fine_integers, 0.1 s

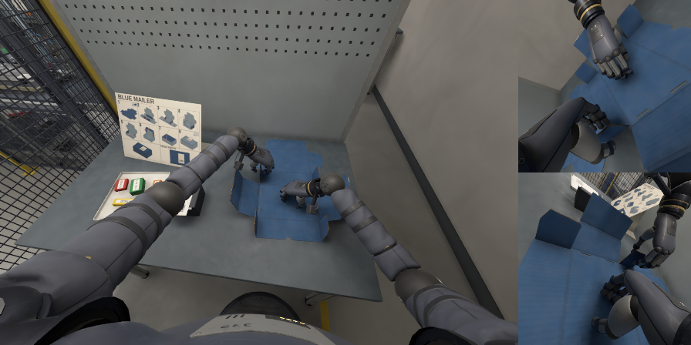R 512 -97 18, 1 0 -100, 50 87 1, 42, tips 16 17 125, 21 74 126, 4 74 126, -13 75 122, -28 77 109. L 638 38 58, 17 11 -98, -2 99 10, 30, tips 15 -25 124, 21 -69 125, 4 -69 126, -12 -70 121, -28 -72 110. Base. Head 4 51. Camera 124 6 681, 63 5 -78, 8 -100 0
51249,-9685,1769,8068,30317,86,4188,1580,1745,12459,2101,7420,12562,432,7446,12551,-1274,7477,12185,-2762,7694,10925,63807,3754,5832,-219,29641,1570,2960,1464,-2459,12429,2105,-6925,12548,370,-6913,12570,-1236,-6996,12145,-2759,-7206,10961,0,0,0,755,8891

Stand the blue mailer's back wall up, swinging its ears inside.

51114,-9868,743,8053,30357,72,3996,1510,1867,12467,2102,7442,12584,456,7444,12537,-1257,7529,12111,-2803,7621,10939,64022,3756,5554,-225,29629,1556,2980,1457,-2455,12440,2101,-6953,12575,372,-6931,12577,-1238,-6989,12148,-2765,-7253,10960,-3,0,2,748,8890
